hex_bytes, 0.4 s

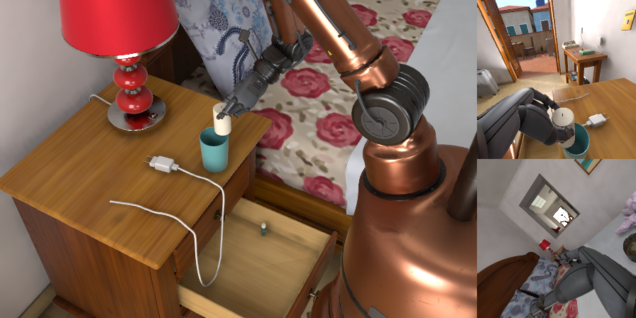R 730 644 1098, -67 -16 73, 73 4 68, 81, tips 13 -10 103, 18 89 104, 3 90 105, -11 90 102. L -40 827 961, -62 76 16, 25 0 97, 23, tips 13 -14 104, 12 -61 105, 5 -38 53, -8 -36 47. Camera 1350, 0 72 70, 100 1 0

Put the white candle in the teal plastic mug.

8008008008008008000008008008008008008008008008008008008007E57F09E6800800800E88800800800800800800800800800800800800
